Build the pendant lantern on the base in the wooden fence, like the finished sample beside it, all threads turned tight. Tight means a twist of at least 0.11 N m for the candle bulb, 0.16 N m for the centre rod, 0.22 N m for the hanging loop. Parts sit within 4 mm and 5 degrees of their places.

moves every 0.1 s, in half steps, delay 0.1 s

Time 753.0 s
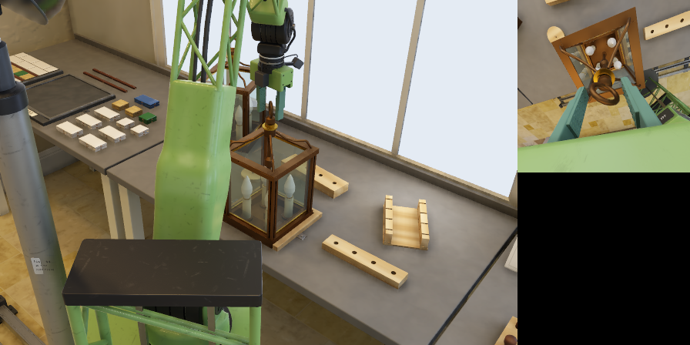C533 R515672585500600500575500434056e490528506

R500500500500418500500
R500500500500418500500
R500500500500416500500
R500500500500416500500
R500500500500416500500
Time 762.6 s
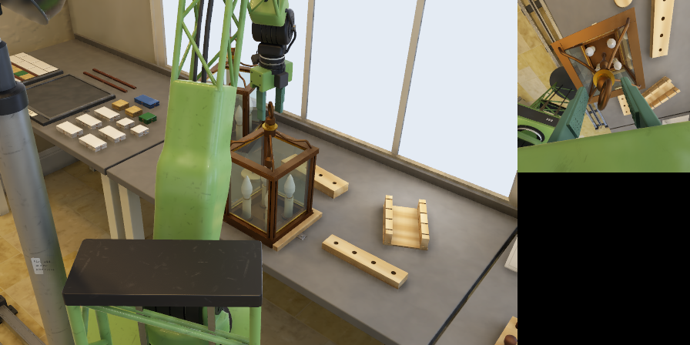C533 R515673585499600500567500574056e490528507

R500500500501416499500
R500500500499416499500
R500500500499416499500
R500500500500416500500
R499498499500416500500
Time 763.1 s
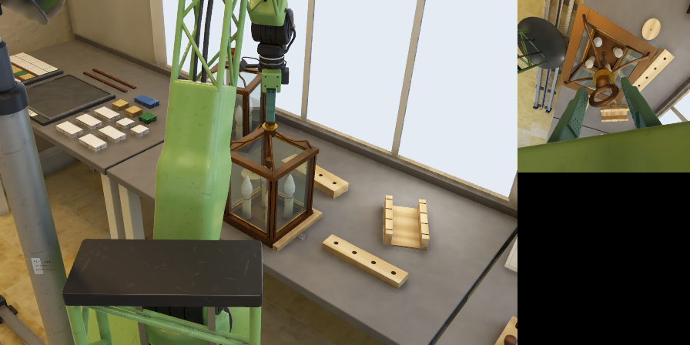C533 R515673585500600500495500600056e490528507

R500500500500416500500
R500500500500416500500
R500500500500430500460
R500500500500462500460
R500500500500488500460
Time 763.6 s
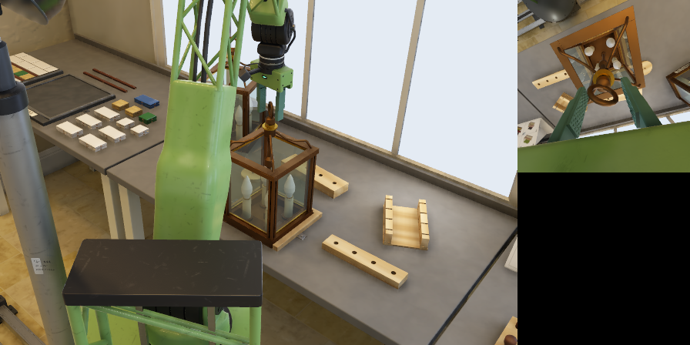C533 R514673585500600500428500570056e490528507

R500500500500500500460
R499500501500502500470
R499500501
hold
hold
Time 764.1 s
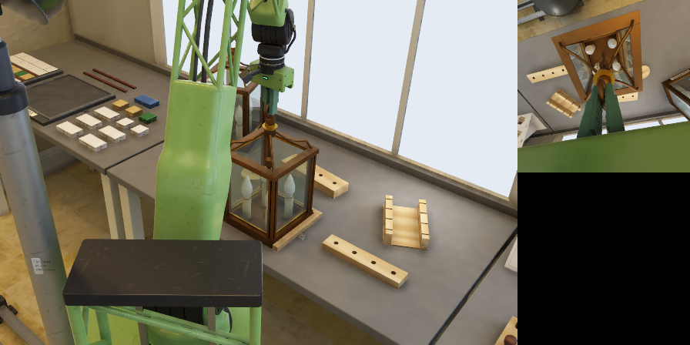C533 R515673585500600500425500566008e490528507

R499498501500514500500
R499498501500544500500
R499498501500572500500
R499498501500584500500
R499500501500586500500
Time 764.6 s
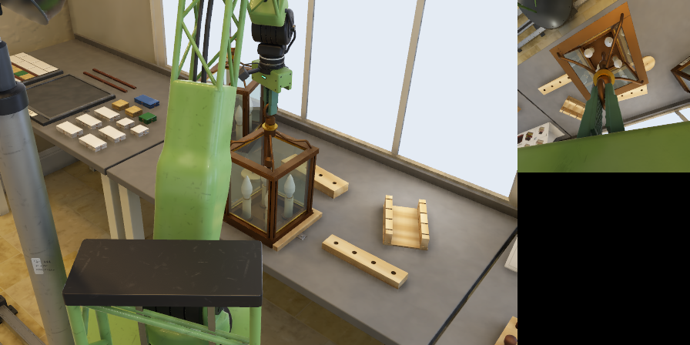C533 R515673585500600500447500585008e490528507

R499500501500586500500
R499500501500586500500
R499500501500586500500
R500500500500586500500
R500500500500586500500
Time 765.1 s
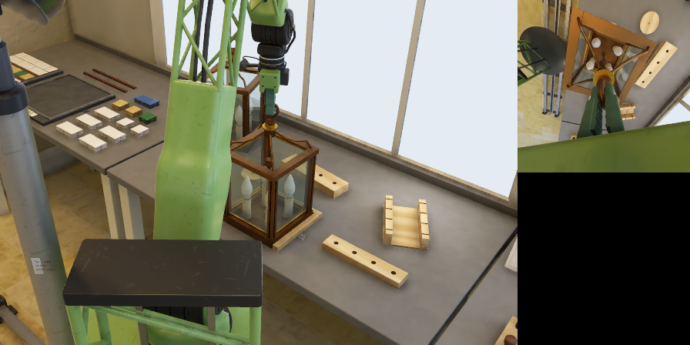C533 R515673585500600500522500598008e490528507

R499500501500586500500
R499500501500586500500
R500500500501584501500
R499500499501584501500
R499500499500584500500
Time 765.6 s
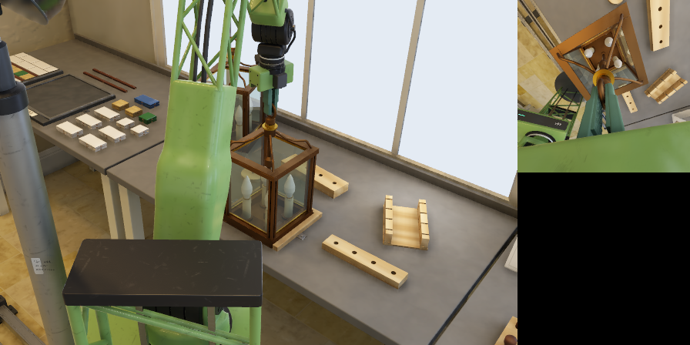C533 R515673585500600500585500553008e490528507

R497500500500584500500
R499500499500584500500
R499500499500584500500
R497500500500584500500
R497500500500584500500
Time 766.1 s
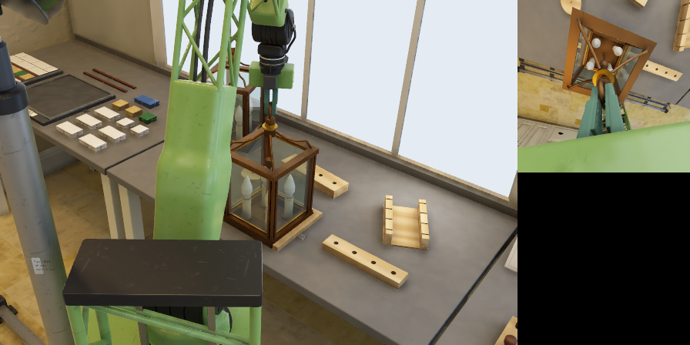C533 R515673585500600500598500478008e490528507

R497500500500584500500
R497500500500584500500
R497500500500584500500
R497500500501584501500
R497500500501584501500
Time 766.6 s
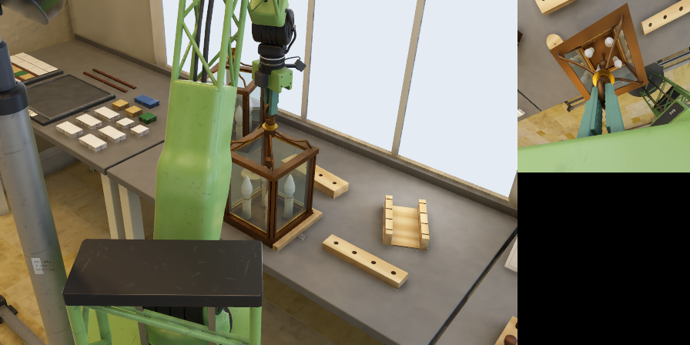C533 R515673585500600500554500416008e490528507

R497500500500584500500
R497500500500584500500
R497500500500584500500
R496500501500584500500
R496500501500584500500
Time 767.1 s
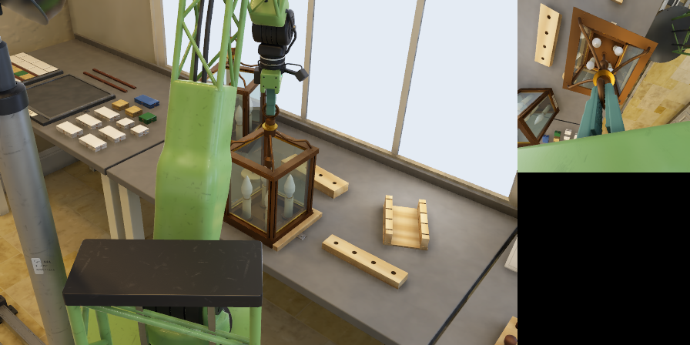C533 R515673585500600500479500402008e490528507

R496500501500584500500
R496500501500584500500
R496500501500584500500
R497500503500584500500
R497500503500584500500
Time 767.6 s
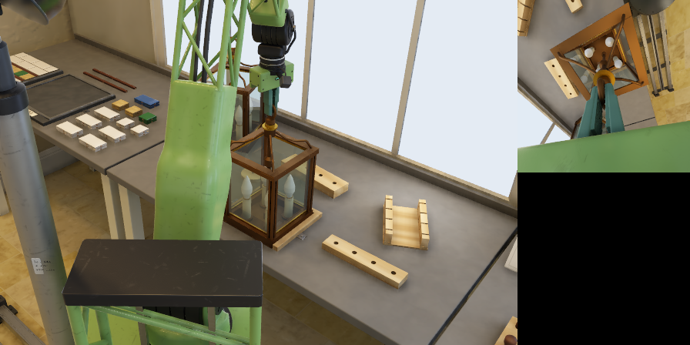C533 R515673585500600500416500446008e490528507

R497500503501584501540
R497500503501564501540
R499500501500530500540
R500500500500506500536
hold
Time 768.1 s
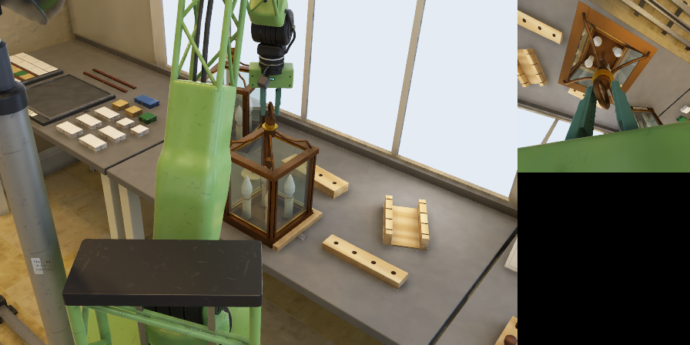C533 R514673585500600500400500503033e490528507

hold
hold
hold
R500500500500466500500
R500500500500430500500
R500500500499416499500
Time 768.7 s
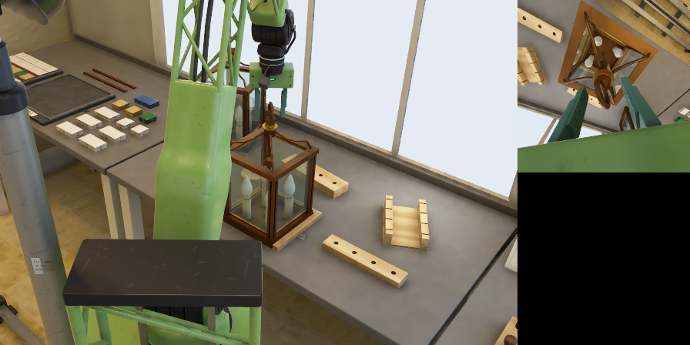C533 R514673585500600500400500493056e490528507

R500500500499416499500
R500500500500416500500
R500500500500416500500
R500500500500418500500
R500500500500418500500
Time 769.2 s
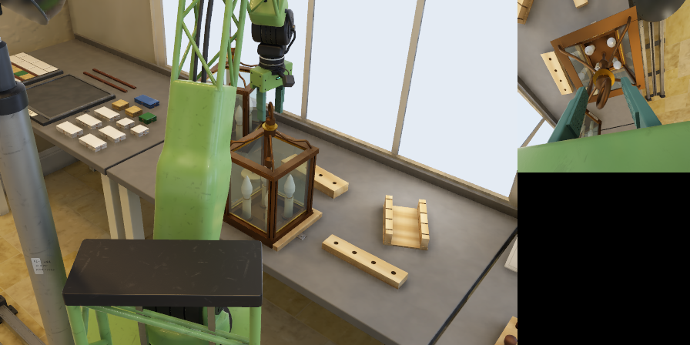C533 R515673585500600500434500425056e490528507

R500500500500416500500
R500500500500416500500
R500500500500416500500
R500500500500416500500
R500500500500416500500
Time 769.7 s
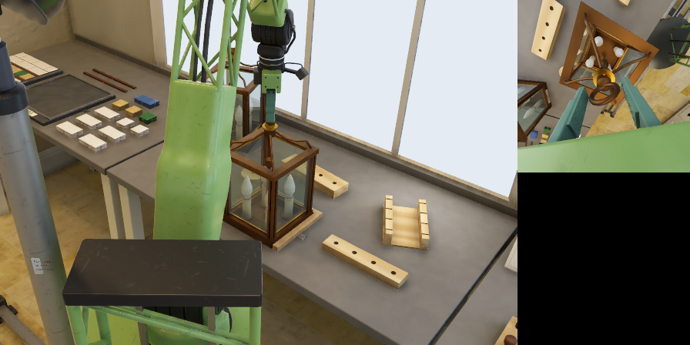C533 R515673585500600500506500400056e490528507

R500500500500416500500
R500500500500416500500
R500500500500416500500
R500500500500416500500
R500500500499416499500
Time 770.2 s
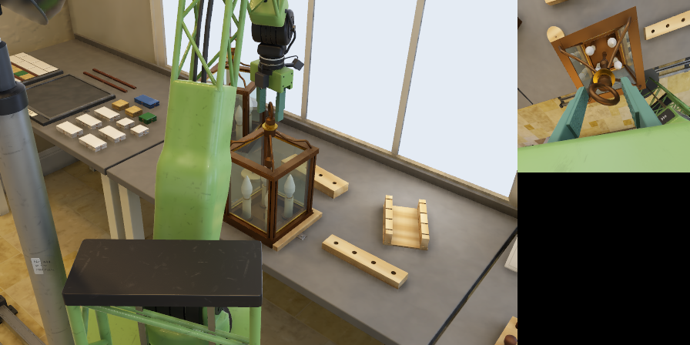C533 R514673585500600500575500434056e490528507

R500500500499416499500
R500500500500416500500
R500500500500416500500
R500500500500418500500
R500500500500418500500
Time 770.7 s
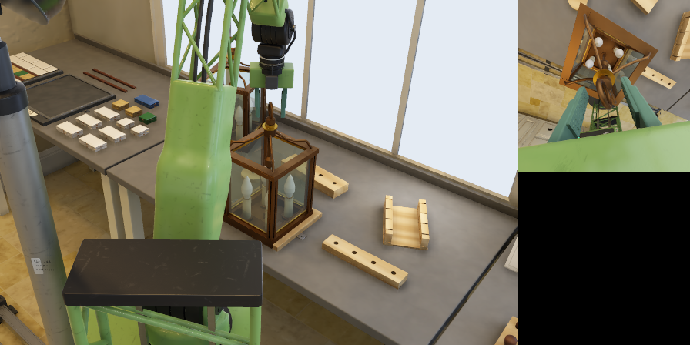C533 R515673585500600500600500506056e490528507

R500500500500416500500
R499500499500416500500
R500500500500416500500
R500500500500416500500
R500500500500416500500
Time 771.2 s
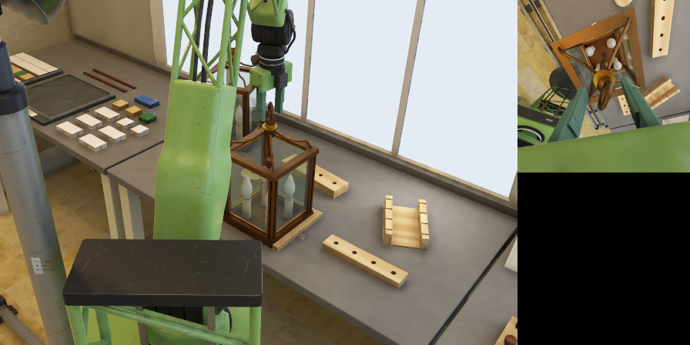C533 R514673585500600500567500574056e490528507

R500500500500416500500
R500500500500416500500
R500500500500416500500
R500500500500416500500
R500500500500416500500
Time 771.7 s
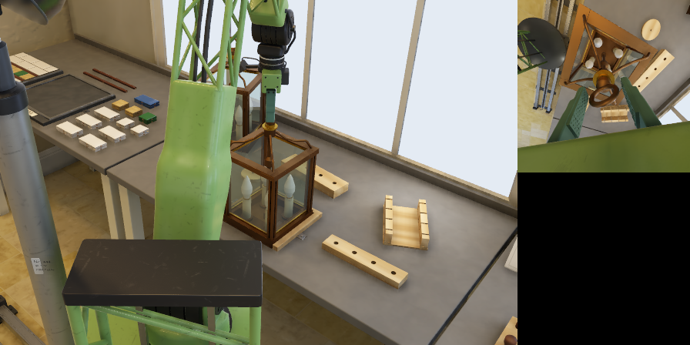C533 R514673585500600500495500600056e490528507

R500500500500416500500
R500500500500416500500
R500500500501430499460
R500500500501462499460
R500500500500488500460
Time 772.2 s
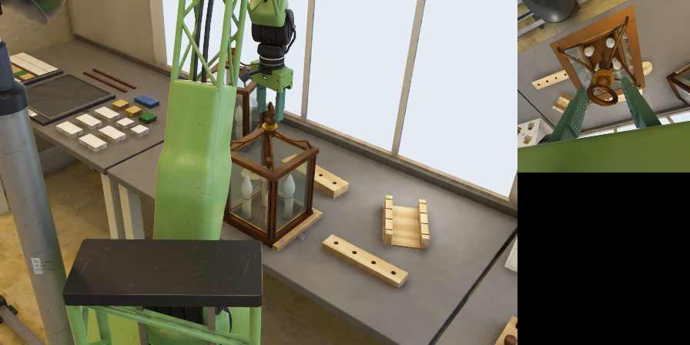C533 R514673585500600500428500570053e490528507

R500500500500500500465
hold
hold
hold
hold
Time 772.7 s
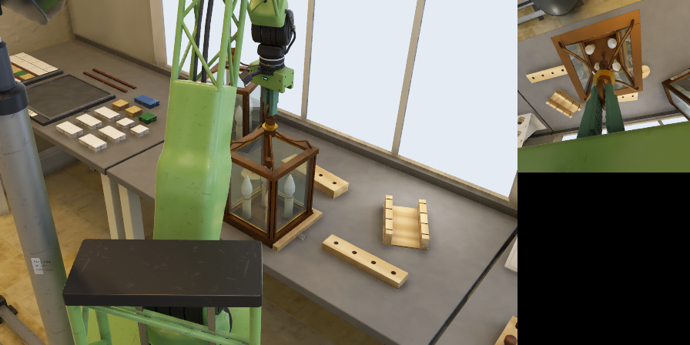C533 R515673585500600500425500566008e490528507

R499500501500514500497
R499500501500544500500
R499500501500572500500
R499500501500584500500
R499500501500586500500
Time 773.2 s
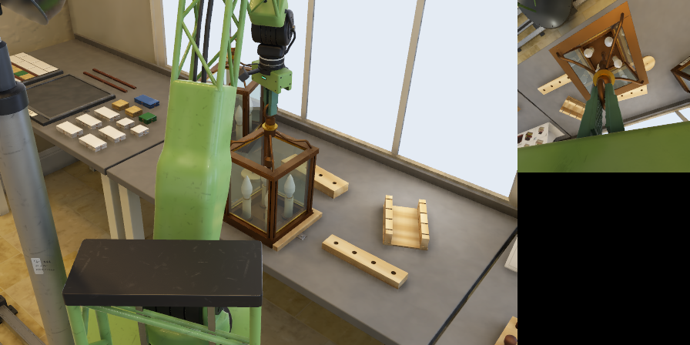C533 R515673585500600500447500585007e490528507

R499500501500586500500
R499500501500586500500
R499500501501588501500
R499500501501588501500
R500500500499586501500
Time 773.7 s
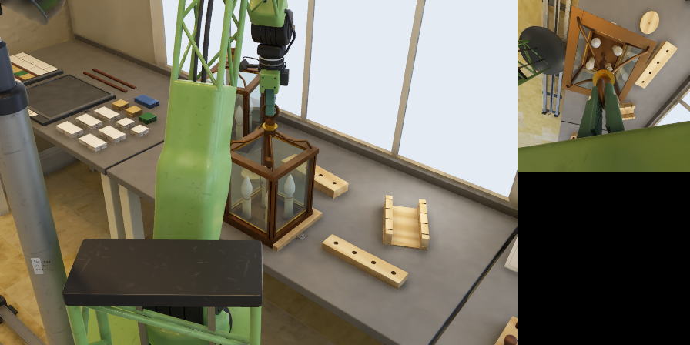C533 R515673585500600500522500598007e490528507

R500500500499584501500
R500500500500584500500
R497500500500584500500
R497500500500584500500
R499500499500584500500
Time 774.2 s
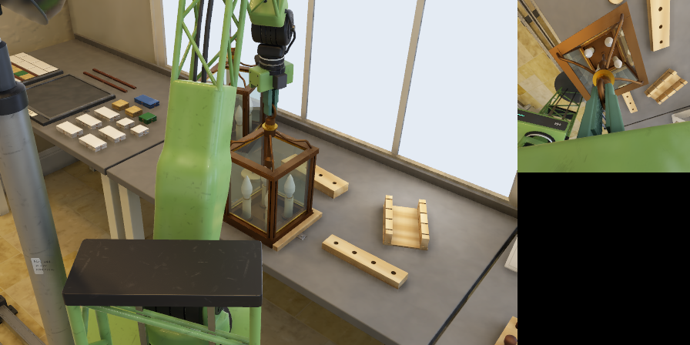C533 R515673585500600500585500553007e490528507

R499500499501584501500
R499500499501584501500
R497500500500584500500
R497500500500584500500
R499500499500584500500
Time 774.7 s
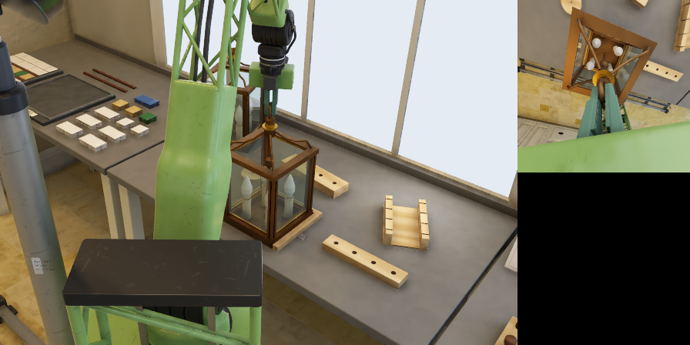C533 R515673585500600500598500478007e490528507

R497500500500584500500
R497500500500584500500
R497500500500584500500
R497500500500584500500
R497500500500584500500
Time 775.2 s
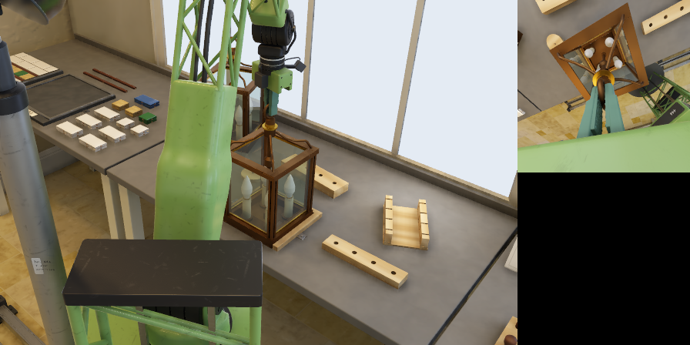C533 R515673585500600500554500416007e490528507

R497500500500584500500
R497500500500584500500
R497500500500584500500
R496500501500584500500
R496500501501584501500
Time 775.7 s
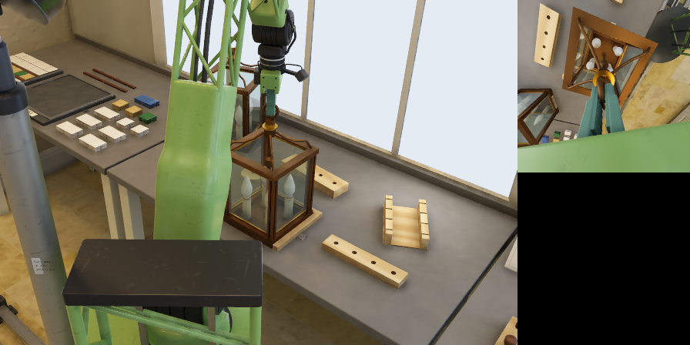C533 R515673585500600500479500402007e490528507

R496500501501584501500
R496500501500584500500
R496500501500584500500
R497500503500584500500
R497500503500584500500
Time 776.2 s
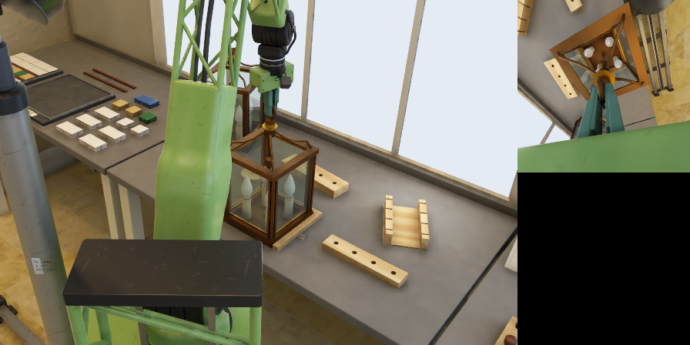C533 R515674585500600500416500446007e490528507

R497500503500584500540
R497500503500564500540
R497500503500530500540
R500500500500506500540
hold
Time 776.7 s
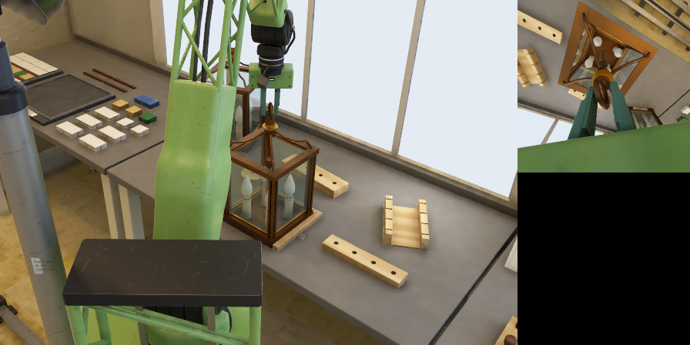C533 R514674585500600500400500502029e490528507

hold
R500500500500500500500
hold
hold
R500500500500466500500
R500500500500430500500
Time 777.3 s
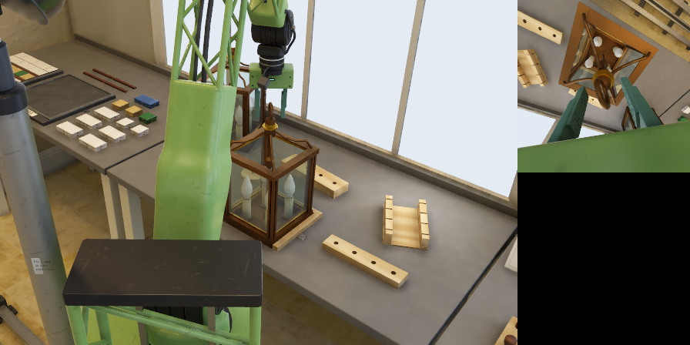C533 R515673585500600500400500500056e490528507

R500500500500416500500
R500500500500416500500
R500500500500416500500
R500500500500416500500
R500500500500416500500
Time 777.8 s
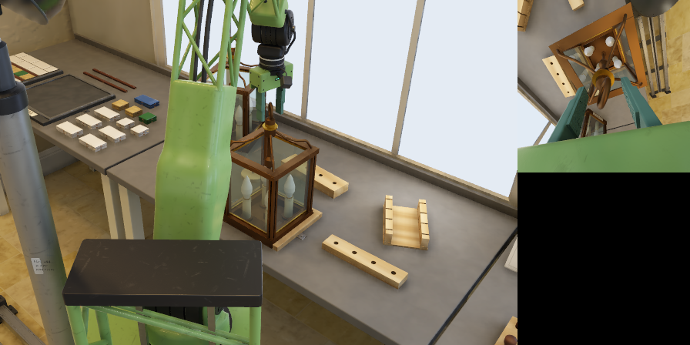C533 R515673585500600500429500430056e490528507

R500500500500416500500
R500500500500418500500
R500500500500418500500
R500500500500416500500
R500500500500416500500
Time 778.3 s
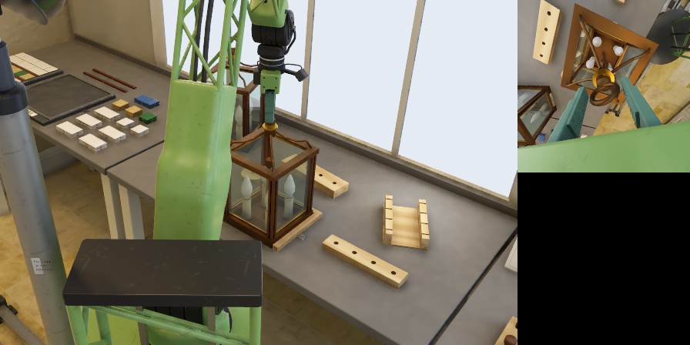C533 R515673585500600500498500400056e490528507

R500500500500416500500
R500500500500416500500
R500500500500416500500
R500500500500416500500
R500500500500416500500
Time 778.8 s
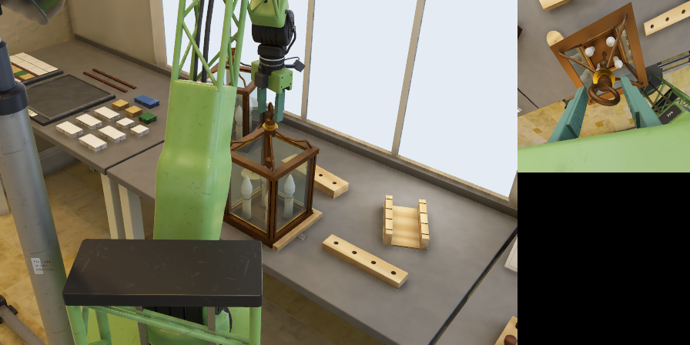C533 R514673585500600500569500428056e490528507

R500500500500416500500
R500500500501416499500
R500500500501416499500
R499500499499416499500
R500500500499416499500
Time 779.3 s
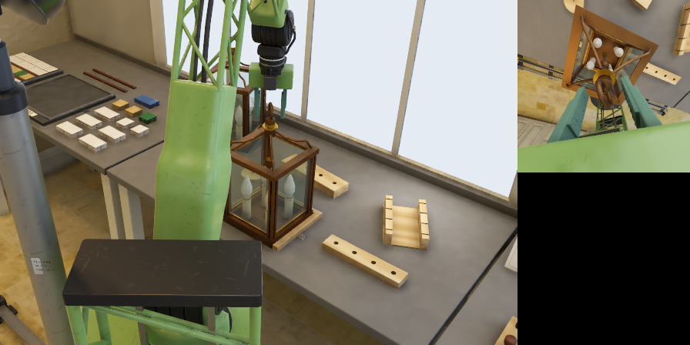C533 R514673585500600500600500498056e490528507

R500500500500416500500
R500500500500418500500
R500500500500418500500
R500500500500416500500
R501500499500416500500
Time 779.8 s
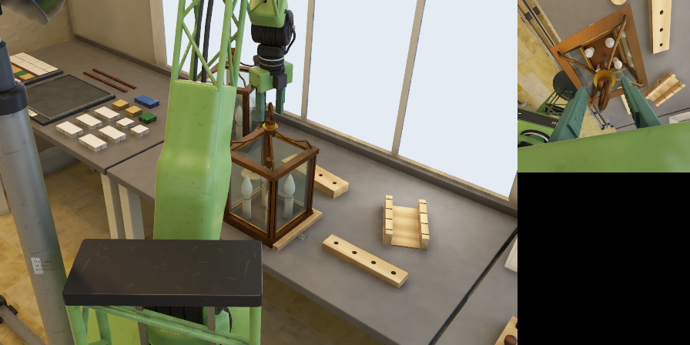C533 R514673585500600500573500569056e490528507

R500500500500416500500
R500500500500416500500
R500500500500416500500
R500500500500416500500
R500500500500416500500
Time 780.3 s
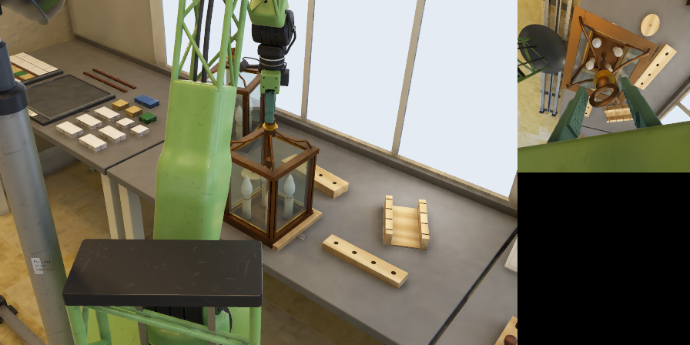C533 R515673585500600500503500600056e490528507

R500500500500416500500
R500500500500416500500
R500500500500416500500
R500500500501430499500
R500500500501462499500
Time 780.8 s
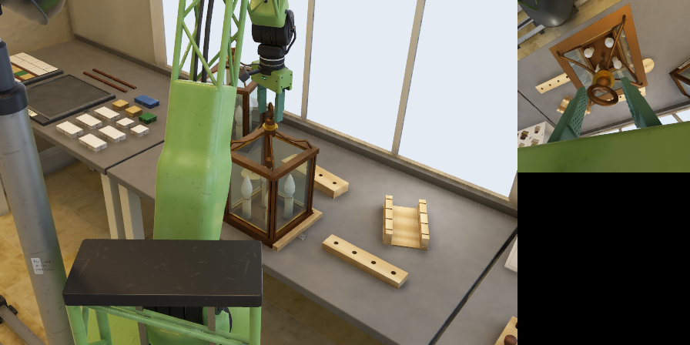C533 R515673585500600500432500573056e490528507

R500500500500488500500
hold
R500500500500500500460
R500500500500502500460
R500500500500502500460
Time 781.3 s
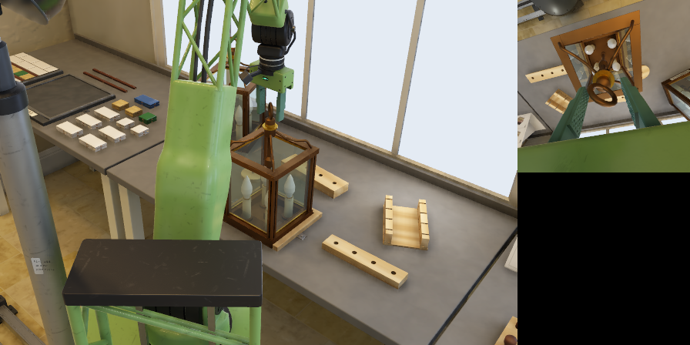C533 R514673585500600500425500566050e490528507

R500502500500500500462
R497500500
hold
hold
hold
